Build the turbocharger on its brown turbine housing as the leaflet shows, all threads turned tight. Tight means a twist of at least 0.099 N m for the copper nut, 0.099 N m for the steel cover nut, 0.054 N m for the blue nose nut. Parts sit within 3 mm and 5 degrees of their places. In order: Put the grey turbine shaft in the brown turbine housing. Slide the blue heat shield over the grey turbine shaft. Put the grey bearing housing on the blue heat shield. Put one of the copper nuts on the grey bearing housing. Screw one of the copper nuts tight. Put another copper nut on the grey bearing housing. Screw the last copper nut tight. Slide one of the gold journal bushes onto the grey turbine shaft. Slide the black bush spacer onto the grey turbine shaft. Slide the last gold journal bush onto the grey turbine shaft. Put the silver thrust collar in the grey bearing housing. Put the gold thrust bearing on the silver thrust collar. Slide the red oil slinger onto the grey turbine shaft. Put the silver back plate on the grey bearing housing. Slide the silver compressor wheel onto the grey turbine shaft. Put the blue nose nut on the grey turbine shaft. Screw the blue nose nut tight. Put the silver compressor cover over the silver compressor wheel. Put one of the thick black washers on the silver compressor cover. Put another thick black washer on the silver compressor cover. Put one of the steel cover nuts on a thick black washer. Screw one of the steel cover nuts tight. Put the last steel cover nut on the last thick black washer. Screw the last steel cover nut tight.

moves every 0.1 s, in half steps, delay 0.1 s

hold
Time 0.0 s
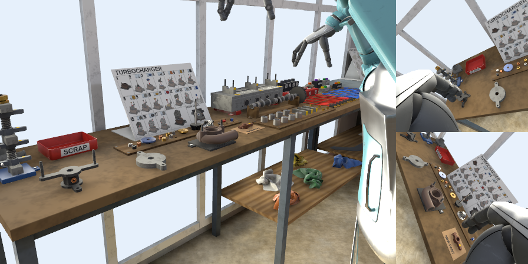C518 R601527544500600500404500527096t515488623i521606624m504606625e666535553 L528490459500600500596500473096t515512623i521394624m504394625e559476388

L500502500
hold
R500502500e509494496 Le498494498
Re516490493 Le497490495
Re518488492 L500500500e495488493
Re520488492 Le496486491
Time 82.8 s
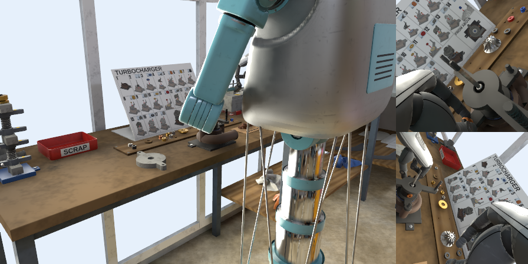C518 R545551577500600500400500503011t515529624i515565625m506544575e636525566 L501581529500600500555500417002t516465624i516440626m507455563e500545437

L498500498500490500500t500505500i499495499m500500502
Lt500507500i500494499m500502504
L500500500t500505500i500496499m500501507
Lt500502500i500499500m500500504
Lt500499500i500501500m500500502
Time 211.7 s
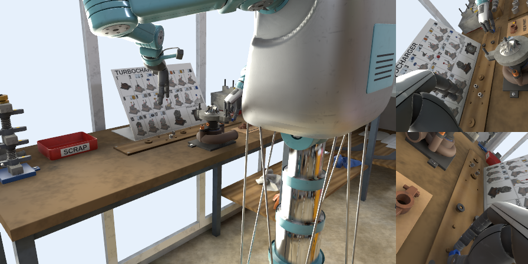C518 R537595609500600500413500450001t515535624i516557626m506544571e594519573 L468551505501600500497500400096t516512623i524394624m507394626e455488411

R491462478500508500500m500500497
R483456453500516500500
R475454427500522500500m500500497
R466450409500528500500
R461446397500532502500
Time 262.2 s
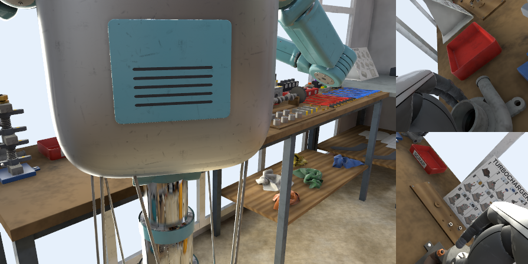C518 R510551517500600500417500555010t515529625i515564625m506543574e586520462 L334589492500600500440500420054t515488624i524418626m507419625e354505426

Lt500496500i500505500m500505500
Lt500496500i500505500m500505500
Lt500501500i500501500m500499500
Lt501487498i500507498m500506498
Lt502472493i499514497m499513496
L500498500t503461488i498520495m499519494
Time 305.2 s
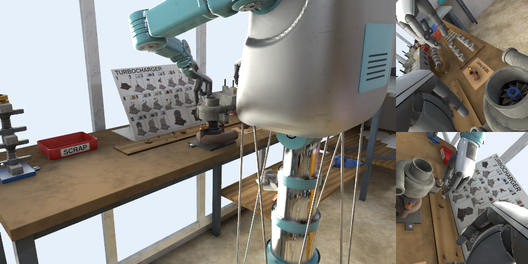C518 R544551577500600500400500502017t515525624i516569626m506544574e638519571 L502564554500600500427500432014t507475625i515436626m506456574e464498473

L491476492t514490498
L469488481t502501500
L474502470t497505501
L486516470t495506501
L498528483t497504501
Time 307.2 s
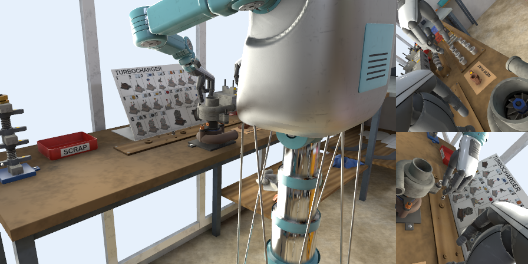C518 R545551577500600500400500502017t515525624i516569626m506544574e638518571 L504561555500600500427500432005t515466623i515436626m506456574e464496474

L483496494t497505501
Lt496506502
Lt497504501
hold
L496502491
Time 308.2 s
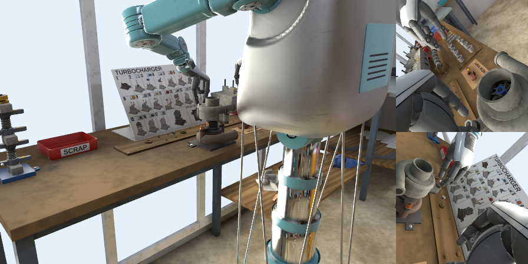C518 R545551577500600500400500502017t515525624i516569626m506544574e638518571 L499563549500600500427500432009t515470625i515436626m506456574e460497468

L501502523
L500498520
L502498517
L509500516t500496499
L514500511t500495499
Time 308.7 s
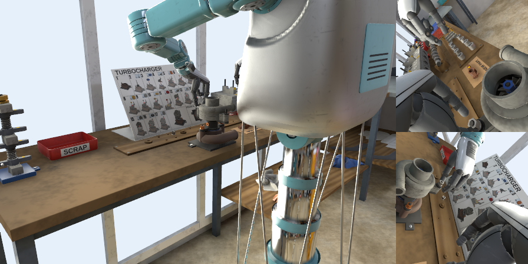C518 R544551577500600500400500502017t515525624i516569626m506544574e638518571 L499564553500600500427500432013t515474625i515436626m506456574e463499472

L519498506t500493499
L521498498t502492498
L520498492t504491498e496492499
L520492494t508489498
L524478503t510489498
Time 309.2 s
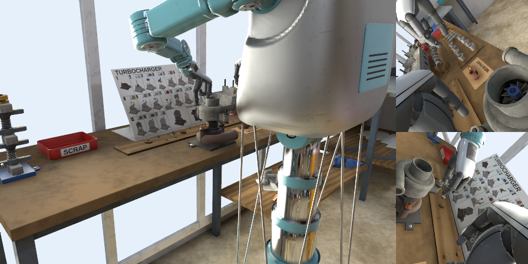C518 R544551577500600500400500502017t515525624i516569626m506544574e638518571 L502565554500600500427500432014t508475624i515436626m506456574e464498473

L515470505t513488498
L493474494t514489499
L471486482t503500501
L474502468t497505502
L486516470t496506501
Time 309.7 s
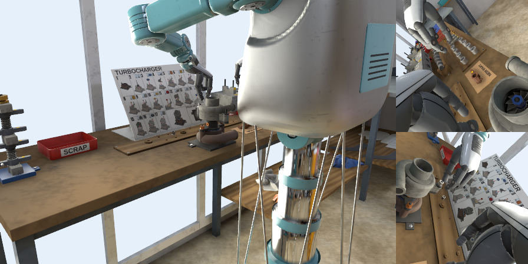C518 R545551577500600500400500502017t515525624i516569626m506544574e638518571 L501559553500600500427500432003t520464623i515436626m506456574e462496472

L498528483
L504528501
L501516516t499501500
L499502522
L500498520
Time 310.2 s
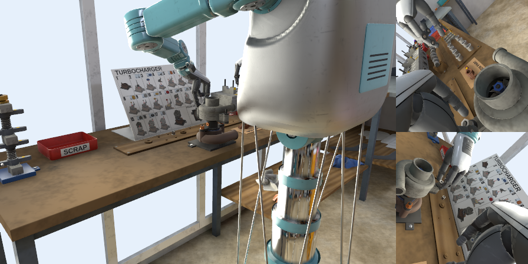C518 R545551577500600500400500502017t515525624i516569626m506544574e638518571 L499565551500600500427500432010t516471624i515436626m506456574e462499470

L504498517
L509500516
L514500513t499495499
L519498506t500493499
L521498498t502492499e499492504
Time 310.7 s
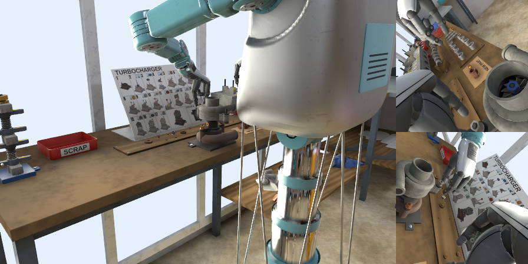C518 R544551577500600500400500502017t515525624i516569626m506544574e638518571 L500565555500600500427500432014t513475625i515436626m506456574e464499473

L518498492t504491499
L520490494t507489499
L524476503t510489499
L516470503t513488498
L489476494t513492499
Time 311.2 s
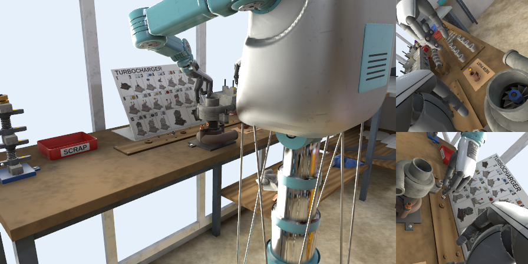C518 R544551577500600500400500502017t515525624i516569626m506544574e638518571 L503562555500600500427500432010t508471624i515436626m506456574e464497474

L469488481t502502500
L474502470t497505501
L486518470t496506501
L498530483
L504528501
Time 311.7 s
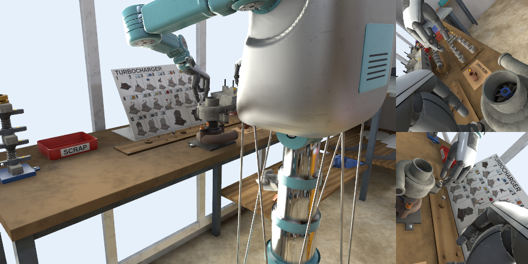C518 R544551577500600500400500502017t515525624i516569626m506544574e638518571 L499561550500600500427500432007t516468624i515436626m506456574e460496468

L502514517
L499502522
L500498520
L504498517
L509500516t499496499
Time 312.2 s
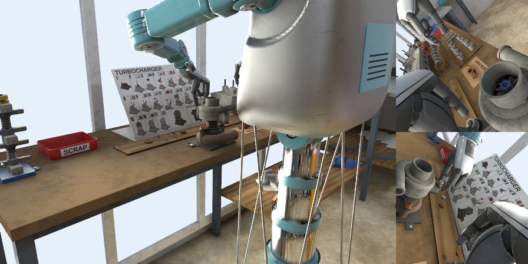C518 R545551577500600500400500502017t515525624i516569626m506544574e638518571 L499565552500600500427500432012t516473625i515436626m506456574e463499471

L514500511
L517498506t500493499e502492509
L518498502t502492499
Lt504490499
Lt506489498
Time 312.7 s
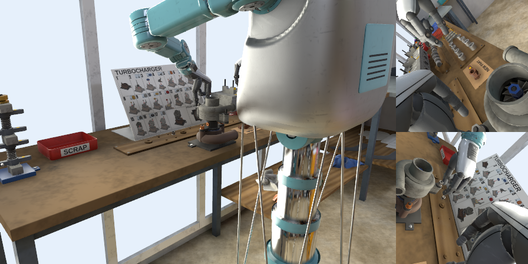C518 R544551577500600500400500502017t515525624i516569626m506544574e638519571 L501565555500600500427500432015t510476625i515436626m506456574e464498474

Lt508489498
Lt509491498
Lt509495499
Lt508500501
Lt507503501
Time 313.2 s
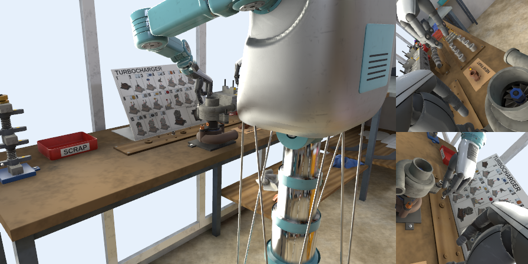C518 R545551577500600500400500502017t515525624i516569626m506544574e638518571 L502564555500600500427500432002t514463622i515436626m506456574e464498474

L501502496t504505502
L504502493t501507502
L506498491t499509502
L508484500t497509502
L507474508t496509502
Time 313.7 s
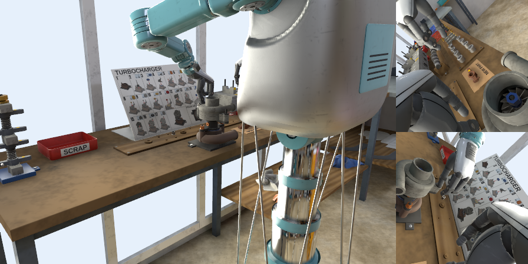C518 R545551577500600500400500502017t515525624i516569626m506544574e638518571 L504564554500600500427500432004t520465623i515436626m506456574e464498473

L489474502t496507501
L474484488t497501500
L473496474t498498499
L482508468
L494524478
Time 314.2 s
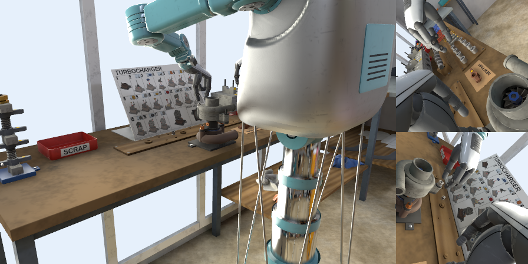C518 R544551577500600500400500502017t515525624i516569626m506544574e638518571 L500560552500600500427500432011t516472625i515436626m506456574e461496471

L501532494
L502522511
L500506520
L499500522
L502500519
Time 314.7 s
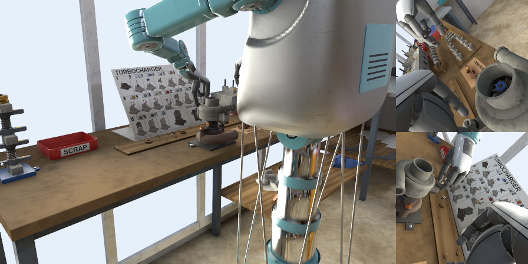C518 R545551577500600500400500502017t515525624i516569626m506544574e638518571 L499565552500600500427500432011t516472624i515436626m506456574e463499471

L507500516t500497500
L512498513
L517498508t501494499
L520498502t502492499e501492506
L520500494t504491499
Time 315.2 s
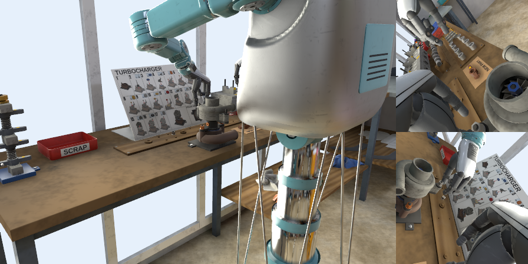C518 R544551577500600500400500502017t515525624i516569626m506544574e638518571 L500565555500600500427500432015t512476625i515436626m506456574e464499473

L521496490t506489499
L521482498t509488498
L520472504t512487498
L504470499t514487498
L478482487t508496499
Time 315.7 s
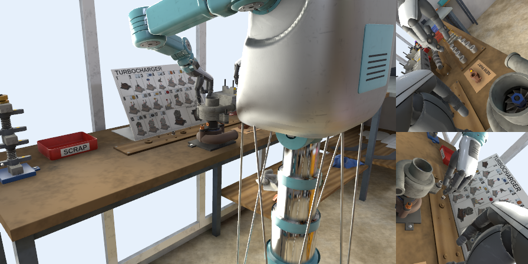C518 R544551577500600500400500502017t515525624i516569626m506544574e638519571 L504562555500600500427500432007t512468624i515436626m506456574e464497474

L471498473t499504501
L480512467t496506501
L495524476t496506501
L501530494
L499522512
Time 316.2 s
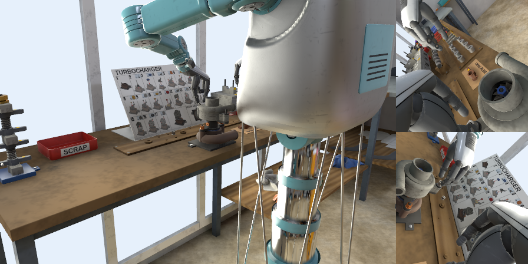C518 R544551577500600500400500502017t515525624i516569626m506544574e638519571 L500562549500600500427500432008t516469624i515436626m506456574e460497468

L499508522
L502500521
L502498517
L507498516t499497500
L511500515t499495499
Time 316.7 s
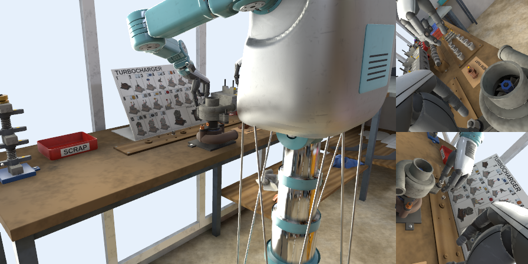C518 R545551577500600500400500502017t515525624i516569626m506544574e638519571 L499565553500600500427500432013t516474625i515436626m506456574e463499472

L516500510e506492511
L518498502t501491499
L520498494t503490499
L519496490t506489499
L521482498t509488498
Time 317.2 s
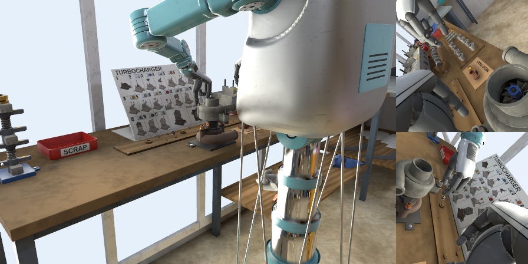C518 R544551577500600500400500502017t515525624i516569626m506544574e638518571 L502565554500600500427500432014t508476625i515436626m506456574e464498474

L521470507t512488498
L504470499t514488498
L476484487t506498500
L469498473t499505501
L480510467t497506501
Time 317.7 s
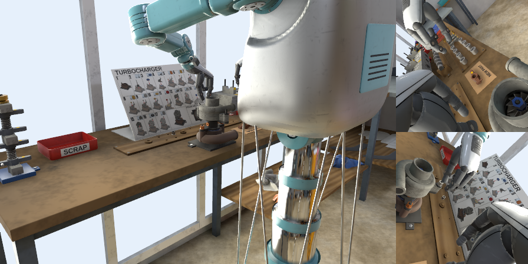C518 R545551577500600500400500502017t515525624i516569626m506544574e638518571 L502559554500600500427500432002t519464623i515436626m506456574e462495472

L495524476t497505501
L503530495
L501522513
L500508520
L499500514
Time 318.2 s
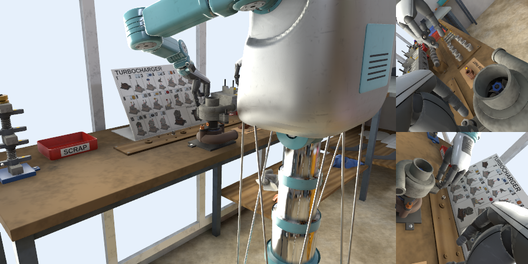C518 R545551577500600500400500502017t515525624i516569626m506544574e638518571 L500565550500600500427500432009t516470624i515436626m506456574e461498469

hold
hold
L502500502t498498499
L500500508t498497499
L501500515
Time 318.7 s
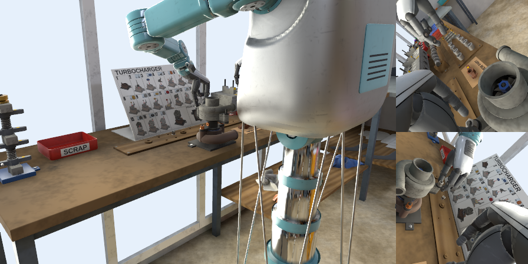C518 R544551577500600500400500502017t515525624i516569626m506544574e638518571 L499565552500600500427500432012t516473625i515436626m506456574e463499471

L505500515t498496499
L512500513t499495499
L517498508t500494499
L520498502t502493499
L518500494e498492502
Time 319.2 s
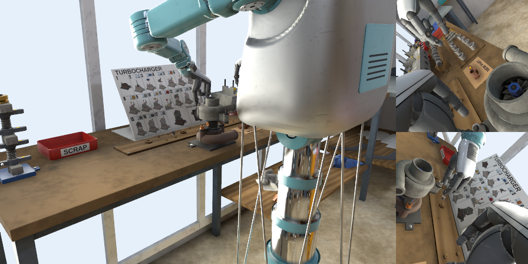C518 R544551577500600500400500502017t515525624i516569626m506544574e638518571 L501565555500600500427500432012t510473624i515436626m506456574e464499473

L517498489t507492499
L517486496t509494499
L518474502t511497500
L507480497t511499500
L486494489t502503501
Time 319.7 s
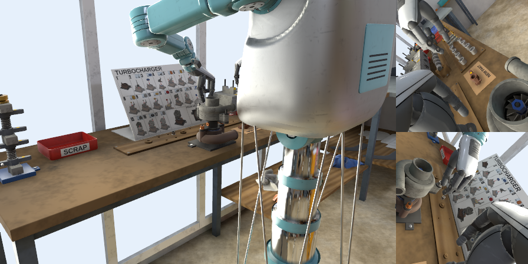C518 R545551577500600500400500502017t515525624i516569626m506544574e638518571 L505561555500600500427500432004t517466623i515436626m506456574e464496474

L470504479t498504501
L467506474500496500500t497504501
L478508481500482500500
L490512492500466500500
L497514497500454500500t499501500
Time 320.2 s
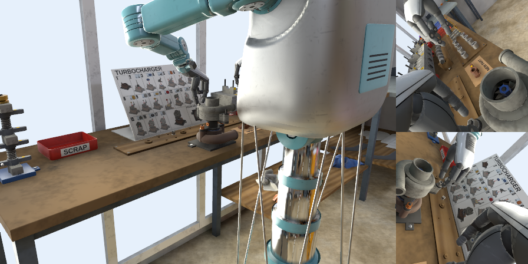C518 R545551577500600500400500502017t515525624i516569626m506544574e638518571 L499562550500600500433500425008t516469624i515436626m506456574e460496468

L498516500500450500500e491488492
L500512500500458500500e495494495
L500506500500470498500e499502496
L500504500500484498500
L500502500500494500500
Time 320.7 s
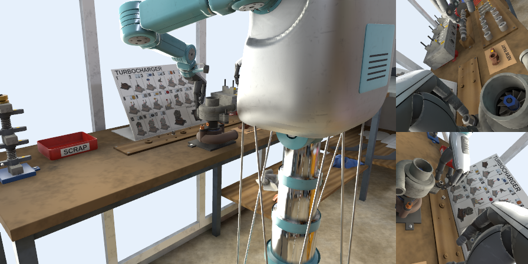C518 R545551577500600500400500502017t515525624i516569626m506544574e638518571 L498565550501600500463501407009t515470624i515436626m506456574e458495466

hold
hold
L500500500500512500500
L500500500498526500500
L500500502498544502500
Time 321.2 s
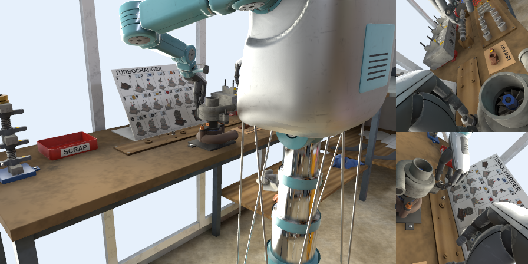C518 R545551577500600500400500502017t515525624i516569626m506544574e638518571 L498565550500600500459500409009t515470624i515436626m506456574e458495466

L502502502500558502500
L503500503502552500500
L504500501500538498500t500498500i500504499
L502498500500522498500t500495500i501507500
L500500500500508500500
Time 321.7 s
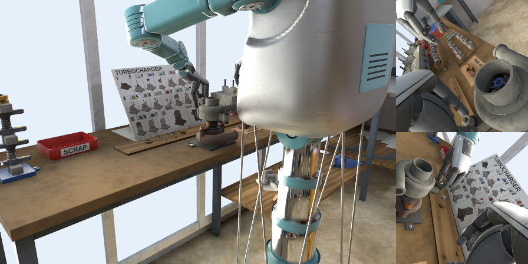C518 R545551577500600500400500502017t515525624i516569626m506544574e638518571 L499565550500600500426500432007t515469624i515438625m506456574e461496470

Lt500496500i501505500
Lt499500500i500503499
Lt501488496i502515495m500500499
Lt503474489i505527487m500500497
Lt505464482i508536479
L498500500500502500500m500500497
L498500500500514500500i508535479m500500497
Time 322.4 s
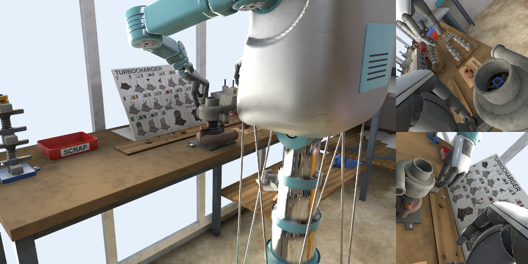C518 R545551577500600500400500502017t515525624i516569626m506544574e638518571 L499566550500600500425500433000t515464624i516443625m506456572e462497470

L498500500500528500500m500500497
L500500500500538500500m500500497
L500500500500540500500
L498500500500540502500m500500497
L498500500500538502500
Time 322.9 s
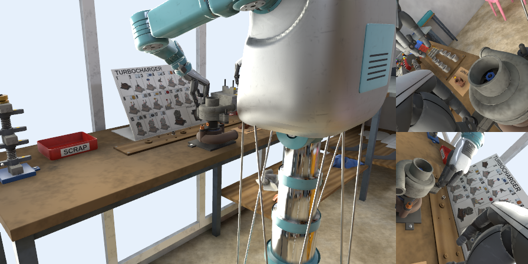C518 R545551577500600500400500502017t515525624i516569626m506544574e638518571 L499566550500600500411500454000t516464624i516443625m506456568e465499474

L498500500500538500500
L498500500500540500500m500500497
L498500500500540502500
L500500500500536502500
L500498500500524500500
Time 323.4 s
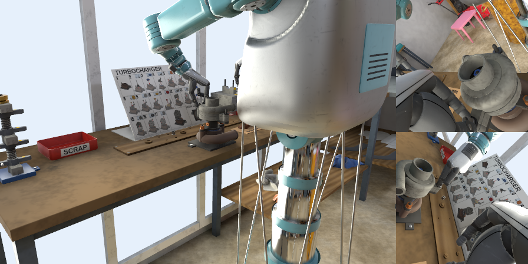C518 R545551577500600500400500502017t515525624i516569626m506544574e638518571 L499566550500600500401500489000t516464624i516443625m506456564e473500483

hold
hold
L498500500t503472487i506529485m500499499
Lt501488496i502512496
Lt500501500i500499500m500501500
Lt500501500i500499500m500501501
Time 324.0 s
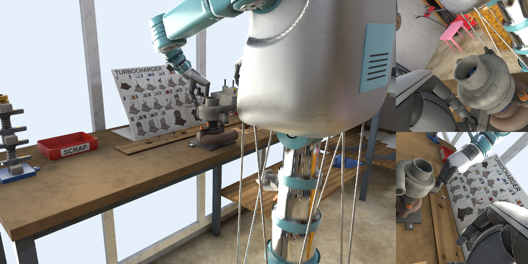C518 R545551577500600500400500502017t515525624i516569626m506544574e638518571 L499566550500600500400500500001t516465624i516442626m506455563e476500486

Lt500502500i500499500
L500500500t500502500i500499500
Lt500505500i499496499m500500501
Li499495499m500502503
Lm500501507
Li500498500
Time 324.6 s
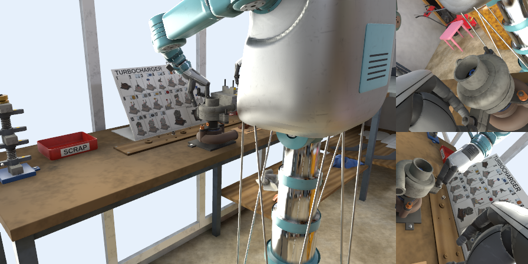C518 R545551577500600500400500502017t515525624i516569626m506544574e638518571 L498565550500600500400500500008t515470624i515437625m507457565e476500486

L500500500500498500500
L500500500500488500500i500501500m500500502e486494491
L500500500500476500500m500500502
L500500500500454500500m500500502
L500500500500434500500m500500502
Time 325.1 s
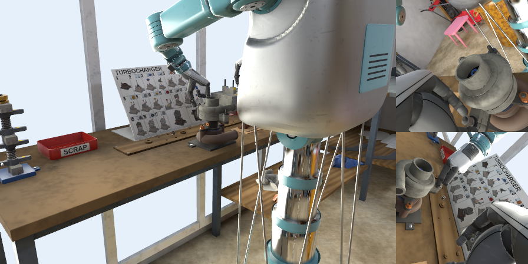C518 R545551577500600500400500502017t515525624i516569626m506544574e638519571 L498566550500600500400500491010t515471624i515435625m507458571e473499484

L500500500500422500500m500499502
L500500500500418500500e454478447
L500500500500422500500
L500500500500428498500
L502498500501444496500
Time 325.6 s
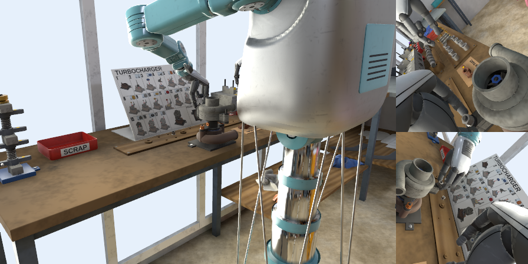C518 R545551577500600500400500502017t515525624i516569626m506544574e638518571 L498566550498600499428498430010t515471624i515435625m507457574e461496470

L502498500501462496500t500499500
L502498502500480498500t500496500i500504500
hold
Lt500496500i501504500
Lt500497500i501504500
